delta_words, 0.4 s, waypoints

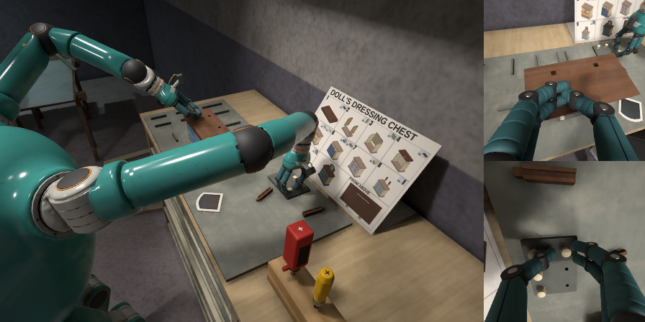R 156 649 723, -7 100 -3, -89 -8 -45, 24, tips 0 -21 146, 12 20 147, -12 20 146. L -159 492 922, 71 69 14, 20 0 -98, 0, tips 0 4 143, 12 -1 145, -12 0 144. Base. Camera 689, 0 60 80, 100 0 0

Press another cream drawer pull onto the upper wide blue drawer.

R right 0 close 14t500508500i500492500m500492500 L down 1 open 1t500486492i500511494m500510495 B500500500
